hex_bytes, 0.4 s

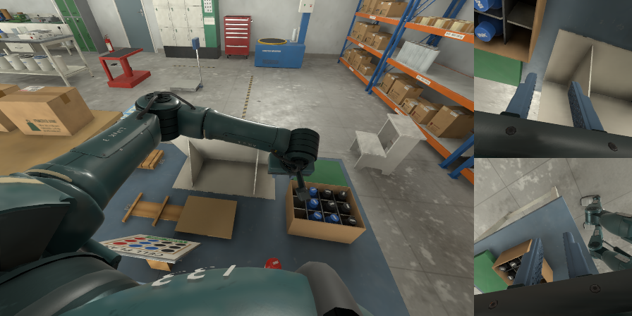R 440 260 59, 0 100 0, -39 0 -92, 27. L 145 415 369, 6 90 43, -100 2 9, 42. Base. Head 23 43. Camera 585, 0 68 73, 100 0 0

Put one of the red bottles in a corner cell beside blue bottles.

800800800800800800C15870DAD7807437F86B19E2800800800800800
